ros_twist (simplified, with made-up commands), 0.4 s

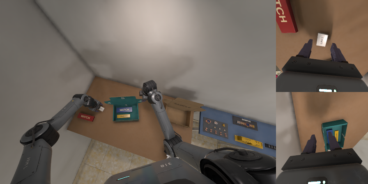R 433 -112 236, 1 14 -99, -98 18 1, 42. L 490 311 62, 0 0 -100, 77 -64 0, 62. Base. Camera 214 -13 969, 35 -9 -93, -24 -97 0

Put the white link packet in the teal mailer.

right_twist: {linear: {x: 0.000, y: 0.000, z: 0.000}, angular: {x: 0.00, y: 0.00, z: 0.00}}
right_gripper: {position: 0.042}
left_twist: {linear: {x: -0.003, y: 0.002, z: -0.104}, angular: {x: 0.00, y: 0.00, z: 0.02}}
left_gripper: {position: 0.062}
cmd_vel: {linear: {x: 0.000, y: 0.000}, angular: {z: 0.000}}
